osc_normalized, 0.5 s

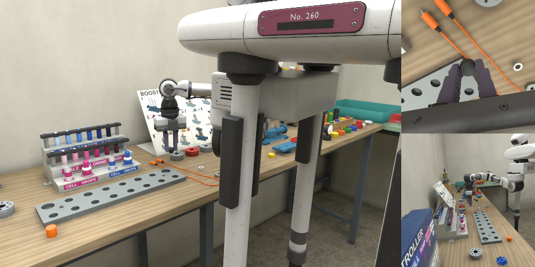R 606 -90 937, -1 -1 -100, -38 -93 1, 22. Base. Camera -190 576 1292, 67 -69 -28, -72 -69 0

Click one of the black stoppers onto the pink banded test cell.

[0.261, 0.669, 0.092, 0.006, 0.002, 0.145, 1.00, 0.000, 0.000, 0.000]
